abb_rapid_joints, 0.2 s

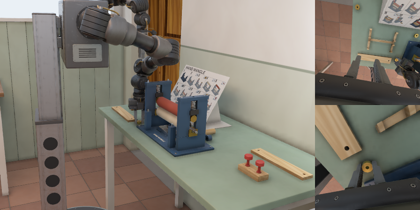R joints 72 -14 -119 90 -65 -17 -69, 332 59 15, 0 0 -100, 99 -12 0, 24. L joints 122 50 -119 129 -75 14 -11, 417 332 318, 0 0 -100, 6 -100 0, 35. Torso joints 839. Base. Camera -127 -1584 582, 31 91 -27, 95 -31 3
T_ROB_R: MoveAbsJ [72.0,-14.3,-119.0,89.6,-65.4,-17.1,-68.6], vmax, fine, tool0;
T_ROB_R: g_MoveTo 24.5;
T_ROB_L: MoveAbsJ [122.4,50.2,-118.7,129.2,-75.1,13.9,-11.2], vmax, fine, tool0;
T_ROB_L: g_MoveTo 34.6;
Set_torso [839.0];
Set_base [0.0,0.0,0.0];

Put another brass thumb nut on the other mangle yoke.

T_ROB_R: MoveAbsJ [71.9,-14.3,-119.1,89.5,-65.3,-17.2,-68.8], vmax, fine, tool0;
T_ROB_R: g_MoveTo 12.6;
T_ROB_L: MoveAbsJ [122.4,50.2,-118.7,129.1,-75.0,13.9,-11.3], vmax, fine, tool0;
Set_base [-0.1,0.0,0.0];
